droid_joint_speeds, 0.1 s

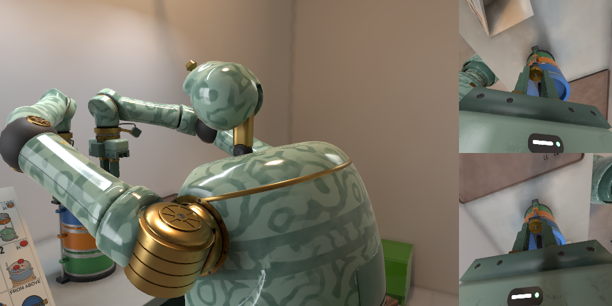R joints 129 16 -96 66 -114 125 101, 594 -102 227, -1 -2 -100, -100 7 1, 24. L joints 129 6 -99 56 -109 121 60, 607 49 223, 1 1 -100, 79 -62 0, 24. Torso joints 201. Base. Camera -214 641 462, 50 -86 -14, -86 -50 1

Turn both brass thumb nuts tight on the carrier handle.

[0.00, 0.00, 0.03, -0.02, -0.03, 0.04, 0.37, 0.86, 0.00, 0.00, 0.00, 0.00, 0.00, 0.00, 0.00, 0.85, 0.000, 0.000, 0.000, 0.00]
